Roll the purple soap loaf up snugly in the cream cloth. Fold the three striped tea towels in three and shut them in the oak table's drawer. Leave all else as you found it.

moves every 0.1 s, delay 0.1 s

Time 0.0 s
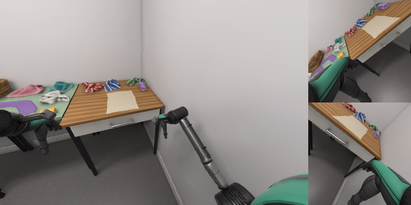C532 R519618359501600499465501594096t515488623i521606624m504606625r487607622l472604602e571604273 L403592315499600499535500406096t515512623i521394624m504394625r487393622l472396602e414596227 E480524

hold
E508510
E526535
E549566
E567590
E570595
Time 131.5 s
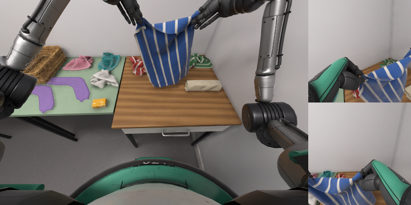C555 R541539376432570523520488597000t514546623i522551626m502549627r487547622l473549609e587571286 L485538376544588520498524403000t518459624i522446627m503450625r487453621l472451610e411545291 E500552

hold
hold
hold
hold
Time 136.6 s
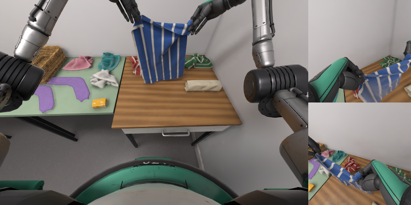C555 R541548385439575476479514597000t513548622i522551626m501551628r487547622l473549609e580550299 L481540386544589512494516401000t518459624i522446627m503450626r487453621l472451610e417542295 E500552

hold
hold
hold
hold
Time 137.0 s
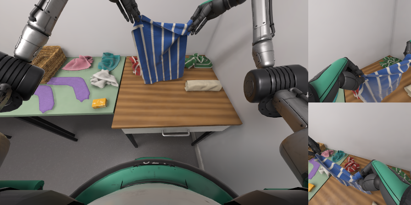C555 R541548385439575476479514597000t513548622i522551626m501551628r487547622l473549609e580550299 L481540386544589512494516401000t518459624i522446627m503450626r487453621l472451610e417542295 E500552

hold
hold
hold
hold
hold
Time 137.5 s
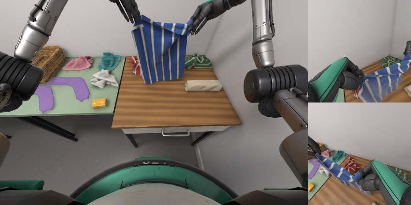C555 R541548385439575476479514597000t513548622i522551626m501551628r487547622l473549609e580550299 L481540386544589512494516401000t518459624i522446627m503450626r487453621l472451610e417542295 E500552

hold
R501501504502502500500 L499500504
R501502509504503500500 L500501509
R501503515505505501500 L502502515501499500500e507494504
R501504519507506501500 L503503519502499500500
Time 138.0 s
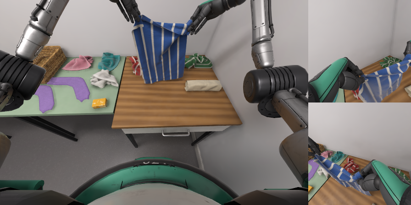C555 R541549387438576479481511597000t513548622i522551626m501551628r487547622l473549609e580550299 L481540388544589512494516401000t518459624i522446627m503450626r487453621l472451610e418541295 E500552

R501504522508507501500 L504503521502499500500
R500506520507506500500 L504504519502499500500
R500509508 L503508505
R499514495500500499500 L501514491499500501500
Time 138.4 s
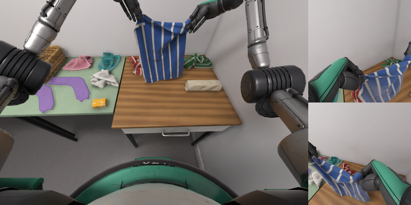C555 R541551395436576491488502599000t513548622i522551626m501551628r487547622l473549609e578550299 L482541396544589514496518402000t518459624i522446627m503450625r487453621l472451610e423539298 E500552

R499517488498499498500 L499518483498501501500
R499517486498498498500 L499518481497501501500
R500518487497497498500 L500519482497501501500
R500518487497497499500 L500519482497501501500
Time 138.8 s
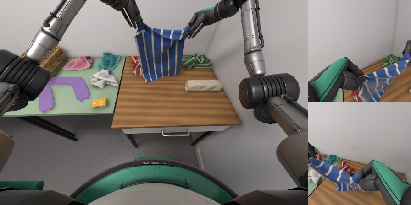C555 R541557392438578490488503599000t513548622i522551626m501551628r487547622l473549609e580556297 L483548391543590512495516401000t518459624i522446627m503450625r487453621l472451610e419543296 E500552

R500518486497498498500 L500520481497502501500
R500519484497498498500 L500521480497502502500
R499520482497497497500 L500522478497502502500
R499521480497497497500 L500523477497502502500
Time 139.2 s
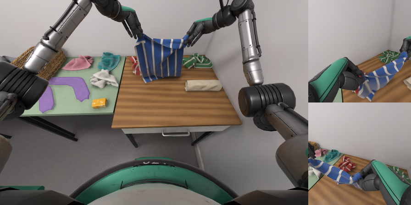C555 R541565386440579485485508599000t513548622i522551626m501551628r487547622l473549609e581562294 L483557383541591508493512401000t518459624i522446627m503450625r487453621l472451610e414548292 E500552

R499521480496497497500 L499523477497502502500
R499521480496497498500 L500523477497503502500
R499521481496497498500 L500523477497503502500
R499521481497498497500 L500523477497502502500e488506489
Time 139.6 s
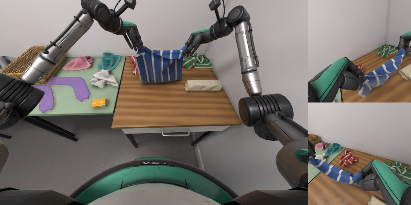C555 R541574378444580479481513597000t513548622i522551626m501551628r487547622l473549609e584568289 L483566374539592503489508401000t518459624i522446627m503450626r487453621l472451610e409553287 E500552

R498521481497498497500 L500522477497502502500
R499521480497497497500 L500522477497502502500
R499521480496497497500 L500523477497502502500
R499520481497497497500 L500523477497502502500
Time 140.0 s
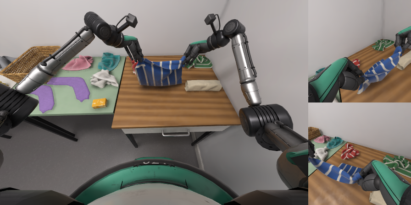C555 R541583370448581474479518596000t513548622i522551626m501551628r487547622l473549609e586574284 L483576364536593499486504401000t518459624i522446627m503450626r487453621l472451610e405556282 E500552

R499521481497498497500 L500524477497503503500
R499521480497498497500 L500524477497503503500
R499521480496498497500 L500523478497502503500
R499520480496498497500 L501523478497502503500
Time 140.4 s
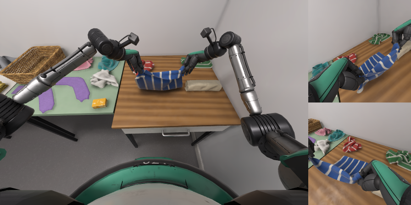C555 R541592362453582469477523595000t513548622i522551626m501551628r487547622l473549609e589579278 L483586354533594494483499401000t518459624i522446627m503450626r487453621l472451610e401560278 E500552

R499520480497498496500 L500524478497502503500
R499520480497498496500 L500524477497502503500
R499521480497498496500 L500524477497502502500
R499521480496498496500 L500523478497502502500
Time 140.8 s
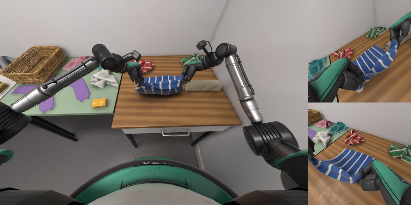C555 R540600353458583464476528593000t513548622i522551626m501551628r487547622l473549609e591582272 L483596345529595489481495402000t518459624i522446627m503450626r487453621l472451610e399562273 E500552

R499521481496498496500 L500523478497502503500
R499520481497498497500 L500524478497502503500e495502492
R499520480497498497500 L500524477497502503500
R499520480497498496500 L500523477497502503500
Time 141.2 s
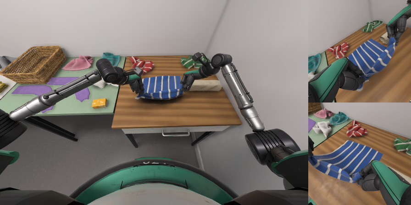C555 R540609345463583459475534591000t513548622i522551626m501551628r487547622l473549609e593585267 L483606336525596485478490403000t518459624i522446627m503450626r487453621l472451610e397564269 E500552

R499518481497498496500 L501521478497501502500
R500515482497498497500 L500519480498501502500
R500513483497498498500 L500517480498501502500
R500512483497499498500 L500516481
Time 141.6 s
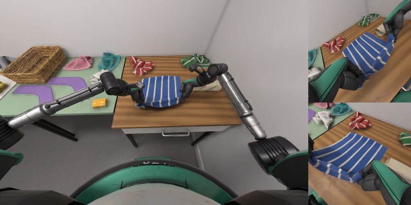C555 R540617337468583455474538589000t513548622i522551626m501551628r487547622l473549609e594587262 L484615326522596481477486404000t518459624i522446627m503450626r487453621l472451610e395566266 E500552

R499509486498499498500 L501513484498500501500
R499507490 L500509489
R500504495499499499500 L500505494
hold
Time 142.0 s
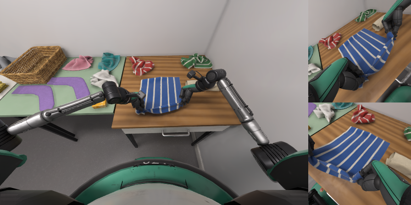C555 R540621331471583452474541587000t513548622i522551626m501551628r487547622l473549609e596588258 L484620320520596478477483404000t518459624i522446627m503450626r487453621l472451610e395568263 E500552

hold
hold
R500500498499500500500 L500500499497501501500
R500501496 L500501498494502502500
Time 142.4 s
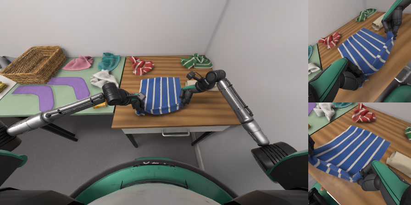C555 R541621331472583451474542587000t513548622i522551626m501551628r487547622l473549609e596588258 L484621319520595478477483404000t518459624i522446627m503450626r487453621l472451610e395568263 E500552

R500503493498499500500 L500503498490503504500
R501504491497499500500 L500504497487503505500
R501504490496498500500 L501504497485504505500
R501504490496498499500 L501504496485504504500
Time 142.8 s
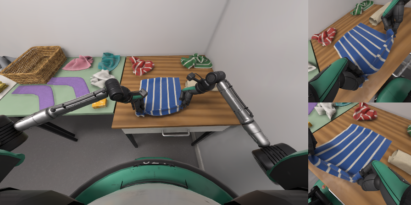C555 R541622328472581449473545585000t513548622i522552626m501551628r487547622l473549609e596588257 L483622318515593466475470408000t518458624i522446627m503450626r487453621l472451610e397568267 E500552

R500504490496498499500 L501504497485504504500i496528486
R500504491496499500500 L500505497486503505500
R500505491496499499500 L500507499489503505500
R501506490496499498500 L500508500492502504500
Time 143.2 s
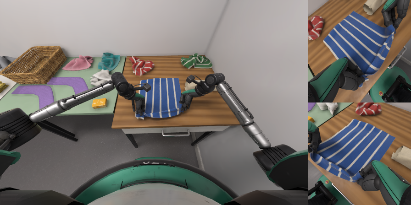C555 R541624324474579444472549582000t513548622i522552626m501551628r487547622l473549609e597588256 L484623316508584446472450418000t518458623i522445627m503450626r487453621l472451610e403569273 E500552

R501507490497499498500 L501510502495501503500
R500507490498499498500 L500511502496501503500
R500505492498499498500 L500509502497501503500
R500504494498499498500 L500506502498500502500
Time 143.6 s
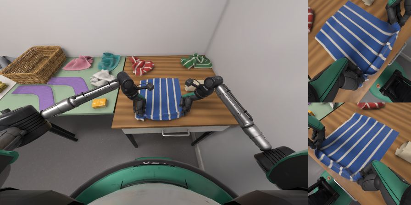C555 R541627320477577440472554580000t513548622i522552626m501551628r487547622l473549609e597589254 L484627316503579438473441424000t518458623i522445627m503450626r487453621l472451610e408570276 E500552

R500502497
hold
hold
Rt508533480r500501500 L500500500
Rt506521488i497484493m503492494r500506500l499505501 Lt501474486i498520491m501506495r500496501l499495500
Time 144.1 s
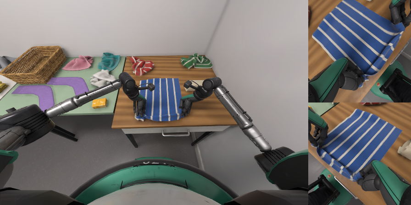C555 R541628318478576439472555579000t513548622i522552626m501551628r487547622l473549609e597589254 L484629316501578437474439425000t518458623i522445627m503450626r487453621l472451610e409571277 E500552

Rt503497499i499503499m501508499r499513501l498515501 Lt499496497i499501498m501493498r500488501l499488501
Rt502478502i499515500m502516498r500521500l499523501 Lt498513501i500492498m501488499r500486500l500482500
Rt502474503i499518499m502517498r500517500l501517499 Lt498517501i503489498m501485500r500484500l501487500
Rt502473503i498517499m502513498r501511499l501508499 Lt497519502i502488498m501487501r500491500
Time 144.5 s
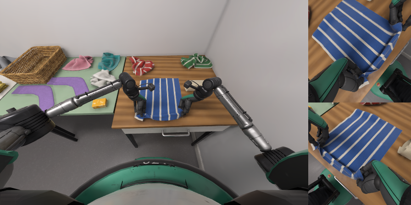C555 R541628318479576439472555579007t514538623i522560626m503562626r487563622l471567611e597589254 L484629316501578437474439425005t516462623i520441625m504441624r487441622l471437610e409571277 E500552

Rt500490500i499507499m501505499l501503499 Lt499508501i501494500m500494501r500494500l501496499
Rt500499500 Lt500501501i500499501m500499501
Ri500498500 Lt500498500i500502501
Lt500498500m500501500
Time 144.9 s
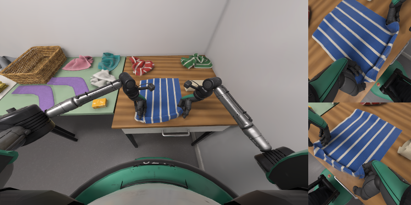C555 R541628318479576439472555579032t515523624i521571625m504570625r488570621l472572609e597589254 L484629316501578437474439425026t515474625i521432625m504433626r487433622l473432609e409571277 E500552

Li500501500
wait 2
R501500497 L500499500
R502500495 L500498499501500500500
R504499492501500500500 L499496499502500500500
R505499491 L499495499502500499500
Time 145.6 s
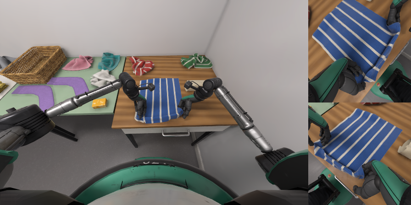C555 R542628317479576439472555578030t515524624i521569625m504570625r488570621l472572609e598589253 L484629316501578437474440425024t515473625i521434626m504434625r487433622l473431609e409571277 E500552

R505500489501500501500 L499495499502499499500
R505500490501501501500 L499495499502499499500
R505500489501501500500 L499495499502500500500
R505499489 L500494499502500500500e495495500
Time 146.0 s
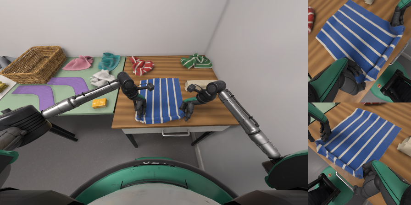C555 R544628313478577440472554580030t515524624i521569625m504570625r488570621l472572609e601588248 L483627316503580440474442423024t515473625i521434626m504434625r487433622l473431609e407570276 E500552

R506498490502500500500 L499494499503499500500
R507498492503501499500 L498492500505499499500
R508496493504501498500 L498487501508499499500
R510493495505502497500 L497483502510499499500
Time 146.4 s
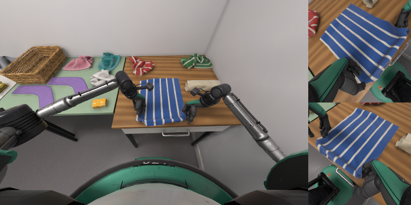C555 R546627309478579443473552581030t515524624i521569625m504570625r488570621l472572609e604587243 L483624316503582444475446420024t515473625i521434626m504434625r487433622l473431609e405568275 E500552

R511491495505502497500 L497481502512498499500
R510490497506502497500 L496482503512498500500
R506487506509501496500i501500501 L495485505511498500500
R502484516512501495500 L495488508511499500500
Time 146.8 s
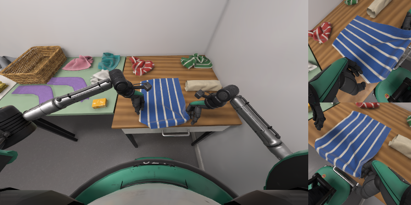C555 R551624308479584449478546586030t515524624i521569625m504570625r488570621l472572609e608584239 L482618318505590458476460412024t515473625i521434626m504434625r487433622l473431609e400566272 E500552

R499482523514501494500 L495491510511499500500
R497481526514500494500i500499499 L495492511510499500500
R497481527515500494500 L494493511510499501500
R497481526515501495500 L495492511510499501500
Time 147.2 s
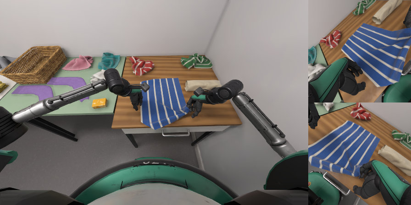C555 R551618317486593466481531593030t515524624i522569626m504570625r488570621l472572609e608583241 L479614322505596472478474406024t515473625i521434626m504434625r487433622l473431609e397564270 E500552

R498484521512501496500 L496494509509499501500
R499488515509500497500 L497495506506499500500
R499494508505500498500 L499498503503500500500
hold
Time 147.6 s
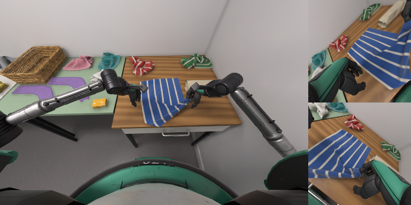C555 R550611327491598483483516597030t515524624i522569625m504570625r488570621l472572609e607584245 L477611326504599484479485403024t515473625i521434626m504434625r487433622l473431609e396563269 E500552

L500500500
hold
hold
hold
Re495505498
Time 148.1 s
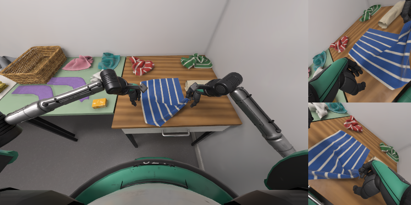C555 R550611327492598484484514598030t515524624i522569625m504570625r488570621l472572609e607584246 L477611327504599485479486403024t515473625i521434626m504434625r487433622l473431609e396563269 E500552

Re484514495
R500500501e475521493
Re471523493
Re470521494
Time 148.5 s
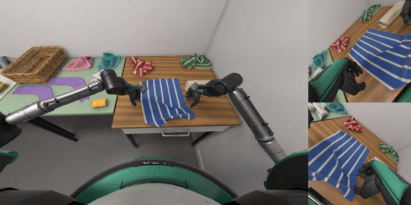C555 R550611328492598484484514598030t515524624i522569625m504570625r488570621l472572609e602589244 L477611327504599485479486403024t515473625i521434626m504434625r487433622l473431609e395563269 E500552

Re474517495
R500499500
hold
hold
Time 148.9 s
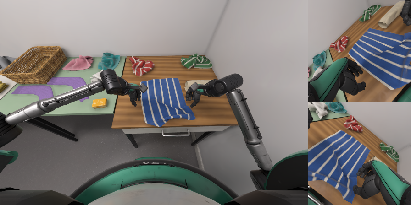C555 R550611327492598484484514598030t515524624i522569625m504570625r488570621l472572609e592595242 L477611327504599485479486403024t515473625i521434626m504434625r487433622l473431609e396563269 E500552

hold
R501502497
R501504493
R502508488498499500500
R503510485497498500500
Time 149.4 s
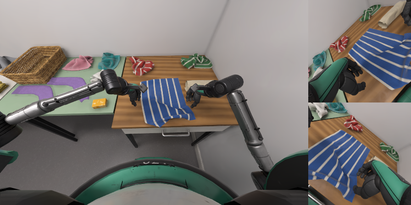C555 R550612326492598484484514598030t515524624i522569625m504570625r488570621l472572609e592595240 L477611327504599485479486403024t515473625i521434626m504434625r487433622l473431609e396563269 E500552

R503512484497498499500
R503511484498498499500
R503511484498499500500
R503511484497499500500
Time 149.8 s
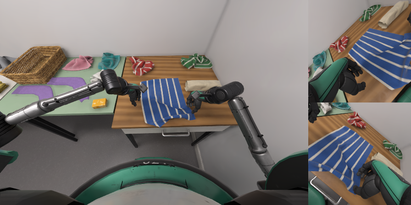C555 R551616320493598481481518597030t515524624i522569625m504570625r488570621l472572609e594595235 L477611327504599485479486403024t515473625i521434626m504434625r487433622l473431609e396563269 E500552

R503512484497498500500
R503513485498497499500
R503513486498497499500
R504513486498497500500
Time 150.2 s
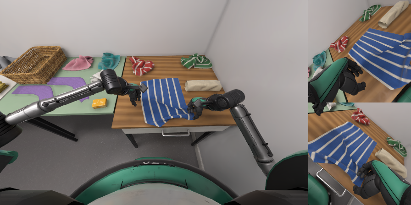C555 R553621313494597477479521595030t515524624i522569625m504570625r488570621l472572609e596594228 L477611327504599485479486403024t515473625i521434626m504434625r487433622l473431609e396563269 E500552

R504513485499497500500
R503513486499497500500
R502511488499497500500
R502508491
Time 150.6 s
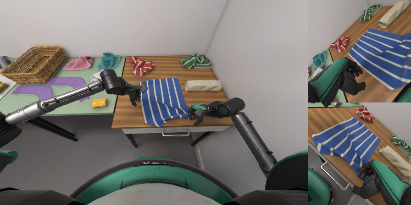C555 R555627307496597475475523594030t515524624i522569625m504570625r488570621l472572609e598592222 L477611327504599485479486403024t515473625i521434626m504434625r487433622l473431609e396563269 E500552

hold
R501501499
R500500500
hold
hold
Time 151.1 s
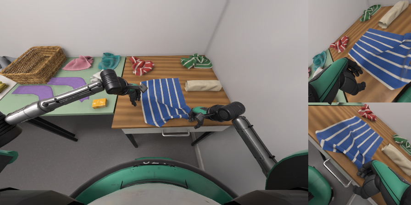C555 R555629305496597474473524593030t515524624i522569625m504570625r488570621l472572609e598591219 L477611327504599485479486403024t515473625i521434626m504434625r487433622l473431609e396563269 E500552

R500500501 L500500501 B499500500
R500500504 L500500503 B497500500
R500500506 L500499505 B495500500
R500499507 L500499507 B493500500
R500499508 L500499509 B491500500
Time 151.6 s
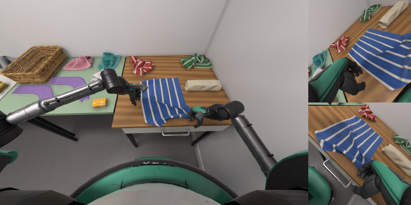C555 R555629306496597474473524593030t515524624i522569625m504570625r488570621l472572609e598591220 L477611328504599484479486403024t515473625i521434626m504434625r487433622l473431609e396563269 E500552

R500499511 L500500511 B489500500
R500500512 L500499512 B487500500
R500500514 L500499514 B486500500
R500499515 L500499515 B484500500
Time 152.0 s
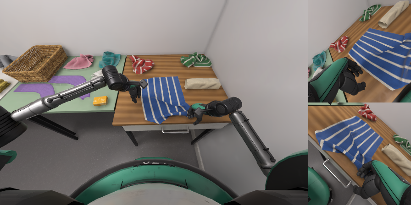C555 R555629311496597474473524593030t515524624i522569625m504570625r488570621l472572609e598592225 L477611332504599484479486403024t515473625i521434626m504434625r487433622l473431609e398564271 E500552

R500499516 L500500516 B484500500
R500500516 L500500516 B483500500
R500500517 L500499517 B483500499
R500499517 L500500517e506497508 B483500499
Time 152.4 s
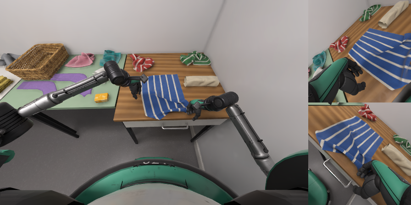C555 R555629317496597474473524593030t515524624i522569625m504570625r488570621l472572609e596593231 L477611339504599484479486403024t515473625i521434626m504434625r487433622l473431609e400564274 E500552

R500499516 L500499516 B484500500
R500500516 L500500515 B485500500
R500500515 L501500515 B485500500
R500500514 L500500514 B486500500
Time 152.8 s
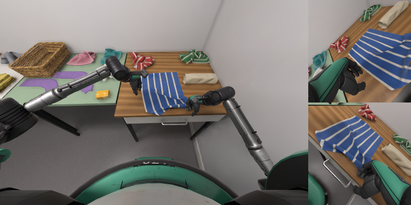C555 R555629324496597474473524593030t515524624i522569625m504570625r488570621l472572609e595594238 L477611346504599484479486403024t515473625i521434626m504434625r487433622l473431609e403563277 E500552

R500499512 L500499512 B488500500
R500499510 L500499510 B490500500
R500500509 L500500509 B491500500
R500500507 L500501507 B493500500
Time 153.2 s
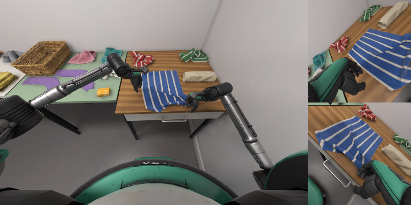C555 R555629329496597474473524593030t515524624i522569625m504570625r488570621l472572609e593594243 L477611351504599485479486403024t515473625i521434626m504434625r487433622l473431609e405563280 E500552

R500500505 L500500504 B495500500
hold
L500500502
hold
